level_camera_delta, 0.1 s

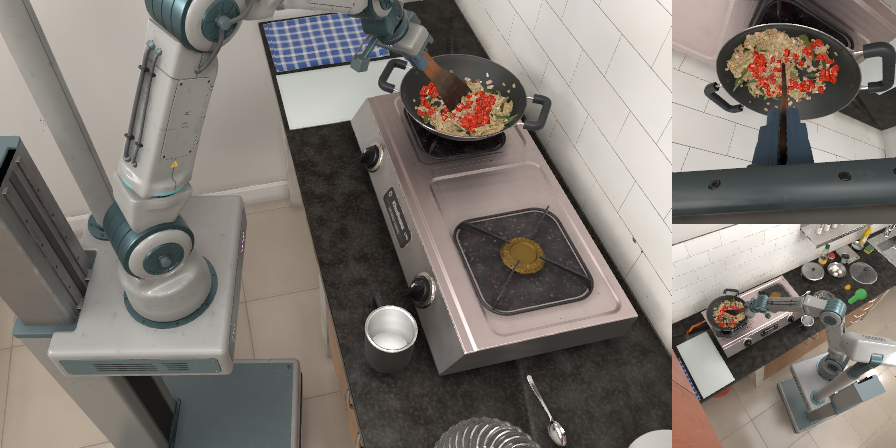R 156 751 979, 48 82 30, -71 17 68, 4. Base. Camera 1100, 0 79 61, 100 1 0

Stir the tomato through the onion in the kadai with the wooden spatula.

R541473474505490507496 B500500500
